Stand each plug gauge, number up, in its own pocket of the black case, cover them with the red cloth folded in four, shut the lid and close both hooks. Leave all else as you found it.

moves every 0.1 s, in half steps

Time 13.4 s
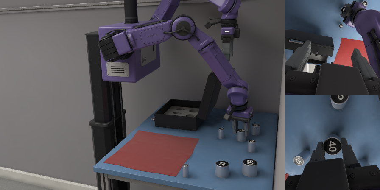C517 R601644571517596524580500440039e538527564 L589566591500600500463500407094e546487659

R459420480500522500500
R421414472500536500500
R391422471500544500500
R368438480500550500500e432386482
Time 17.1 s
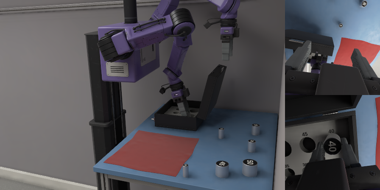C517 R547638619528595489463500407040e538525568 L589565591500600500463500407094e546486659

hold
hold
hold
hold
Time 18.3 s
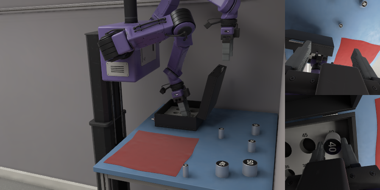C517 R548638619528595488463500407039e537524568 L589565591500600500463500407094e546486659

R500502500
R500502498
R498502498
R498502500
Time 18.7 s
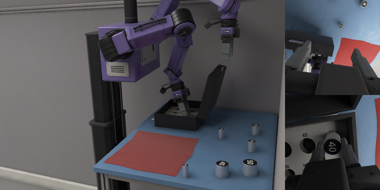C517 R548638619528595489463500407039e537524568 L589566591500600500463500407094e546486659

R500504502
hold
R502502500
R503502496
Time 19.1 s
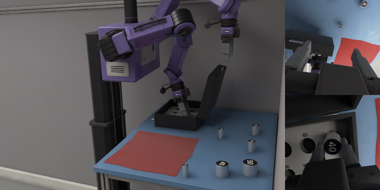C517 R548638619528595489463500407039e537524568 L589565591500600500463500407094e546486659

R500502498
hold
R498502500
R498504500
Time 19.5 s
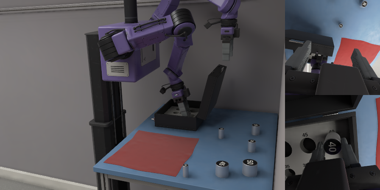C517 R548638619528596489463500407039e537524568 L589565591500600500463500407094e546486659

hold
hold
R501502496
R501502494
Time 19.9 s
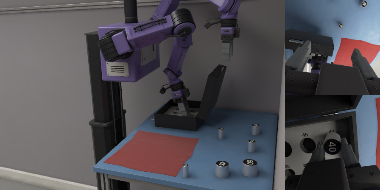C517 R548638619528595489463500407039e537524568 L589565591500600500463500407094e546486659

R499502494
hold
R497504493
hold
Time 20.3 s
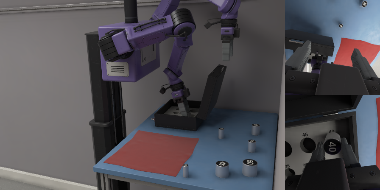C517 R548638619528596490463501407039e537524567 L589565591500600500463500407094e546486659

R497502493
hold
R497504495
hold
R498502498
R501502496
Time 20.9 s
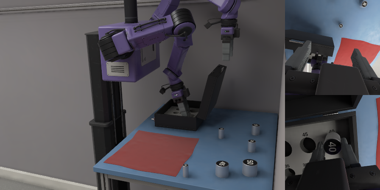C517 R547638619528595490463501407039e537524568 L589565591500600500463500407094e546486659

R501502496
R502504498
R503504496
R505504497
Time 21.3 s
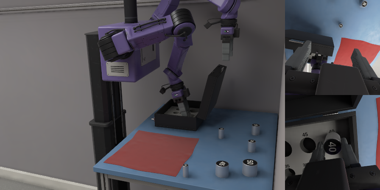C517 R547638619528596490463501407039e537524567 L589565591500600500463500407094e546486659

R507502495
R509502495
hold
R509504493
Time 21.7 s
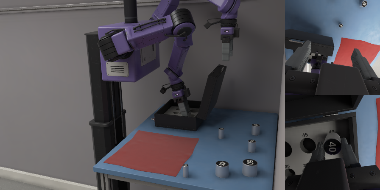C517 R548638619527596489463500407039e537525567 L589565591500600500463500407094e546486659

R507504491
R507502491
hold
R503504490
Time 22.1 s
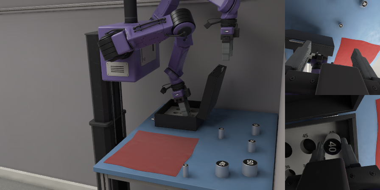C517 R548638618527596490463500407039e537524567 L589565591500600500463500407094e546486659

R500504490
R498504490
R495502491
R493502491
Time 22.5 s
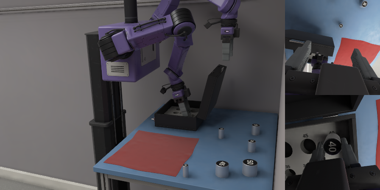C517 R548638618528595490464501407039e537524566 L589565591500600500463500407094e546486659

R491504491
R489504490
R487504490
R485504492
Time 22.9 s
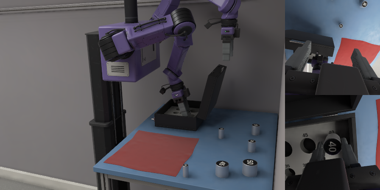C517 R547638618529595491464502407039e537524567 L589565591500600500463500407094e546486659

R489504494497500504500
R494504497498498502500
R496504499497496504500
R498504502497496504500
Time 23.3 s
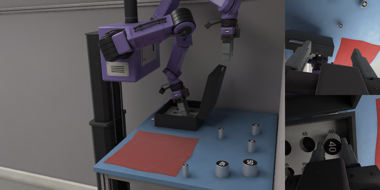C517 R547638619528595490465501406039e537524567 L589566591500600500463500407094e546486659

R501502504498494502500
R500502502
R499502496500496500500
R499502496
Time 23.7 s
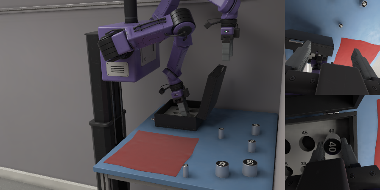C517 R547638619528595490467500405039e537524568 L589565591500600500463500407094e546486659

R499504496500498500500
R498504498
R498506498
hold
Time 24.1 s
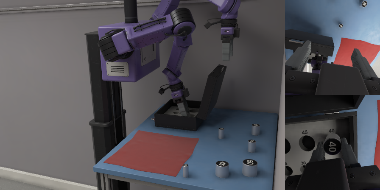C517 R547638619529595490468500405039e537524568 L589565591500600500463500407094e546486659

R500508498
R500508498500500500500
R500506498
R500506498500500498500
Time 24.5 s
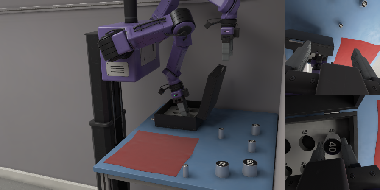C517 R547639619529595490468500405039e537524568 L589565591500600500463500407094e546486659

R500504498
hold
R502502498
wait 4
R501502496
R500502498
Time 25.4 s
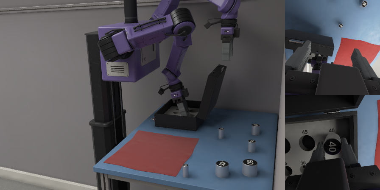C517 R547639619530595490468500405039e537524569 L589565591500600500463500407094e546486659

R500504500
R502504500
R504502501
R504502499
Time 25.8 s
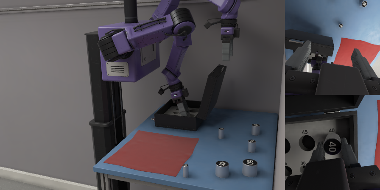C517 R547639619530595490468500405039e537524569 L589565591500600500463500407094e546486659

R503502496
hold
R505502497
R503504494
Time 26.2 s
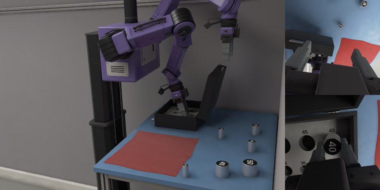C517 R547639619529595490468500405039e537524568 L589565591500600500463500407094e546486659

R501502494
hold
R499504496
hold
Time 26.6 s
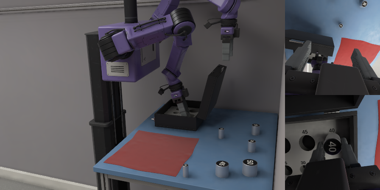C517 R547639619530595491469501405039e537524568 L589565591500600500463500407094e546486659

R498502498
hold
R496502497
R498504500
R498504502
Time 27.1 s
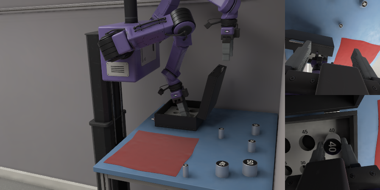C517 R547639619530595491469500405039e537524569 L589565591500600500463500407094e546486659

R500502502
R500500498
R501498496
R500500498
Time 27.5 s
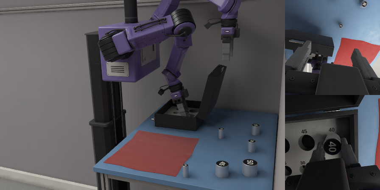C517 R546639619529595491468500405039e538525569 L589565591500600500463500407094e546486659

R500504498
R500508500500500500500
R500508500
R500508500
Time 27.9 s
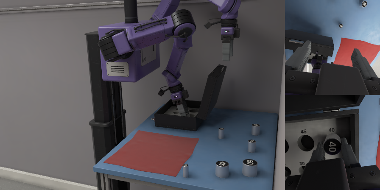C517 R546640619529595491468501405039e538525569 L589565591500600500463500407094e546486659

R500508500502498500500
R500508500
R498510502
R498510502
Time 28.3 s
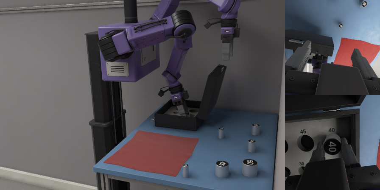C517 R546641619529595492469501405039e538526568 L589565591500600500463500407094e546486659

R498512502500500500500
R498510502
R500508500
R498502500
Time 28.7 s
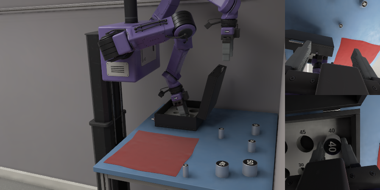C517 R547642619529595492469501405039e538526569 L589566591500600500463500407094e546486659

R498502500500500500500
hold
R498504500498500500500
R500498500500500500500
hold
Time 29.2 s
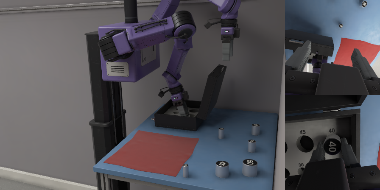C517 R547642619529595492469501405039e538527569 L589565591500600500463500407094e546486659

hold
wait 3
R502498500
R506498499e501508490
R507502497e502516484
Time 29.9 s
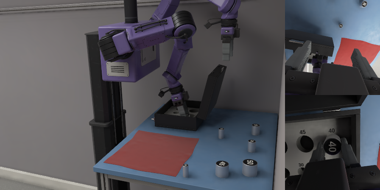C517 R547642619529595492469501405039e538527568 L589565591500600500463500407094e546486659

R509506497e505522483
R507508497e504522486
hold
hold
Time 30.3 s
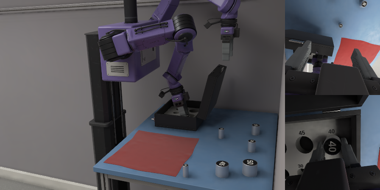C517 R547643619528596492469501405039e539530566 L589565591500600500463500407094e546486659

R504502499
hold
hold
R500498500500500500500
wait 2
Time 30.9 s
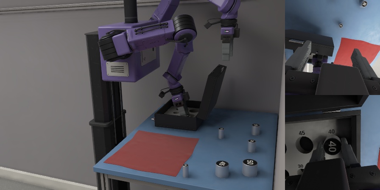C517 R547643619528596492469501405039e539530565 L589565591500600500463500407094e546486659

hold
hold
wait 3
R500500500500500500510
R500500500500500500509
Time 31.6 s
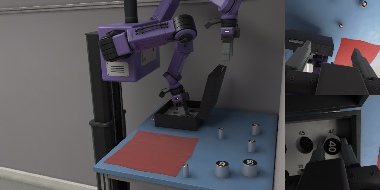C517 R547643619528596492469501405044e539530565 L589565591500600500463500407094e546486659

hold
hold
R500498500
R500488500498500498500
R501470496496498497500
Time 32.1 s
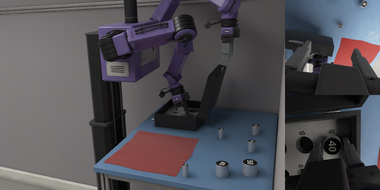C517 R547643619528596492469501405048e539530565 L589566591500600500463500407094e546486659

R500442484496492499500
R499416467498486500500
R499410437500478500500
R500420405500474500500
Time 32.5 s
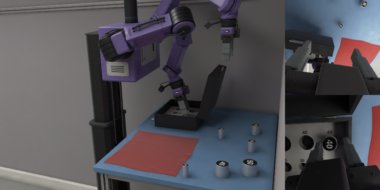C517 R547632615529595492474500403048e535521560 L589565591500600500463500407094e546486659

R506442380500472500500
R516464365500470502503
R538484368500470502500
R565498378500470502500
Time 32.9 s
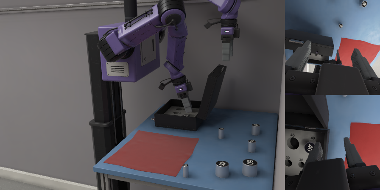C517 R548625599530595497488500401051e524510542 L589565591500600500463500407094e546486659

R594508401500470500500
R615514420498472500500
R624520440498472500500e504520486
R624526454498474500500
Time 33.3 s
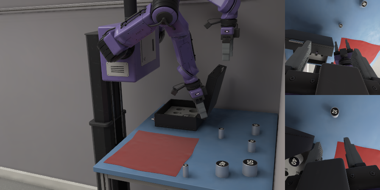C517 R564627582529596502505500400051e520510535 L589565591500600500463500407094e546486659

R605538471500480500500
R583546484
R555550494
R536548501
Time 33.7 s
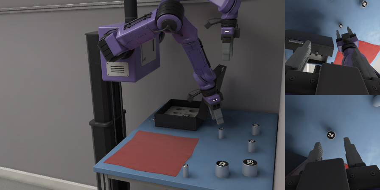C517 R578633578529596504514500401051e524517536 L589566591500600500463500407094e546486659

R520534503
R510520503
hold
hold
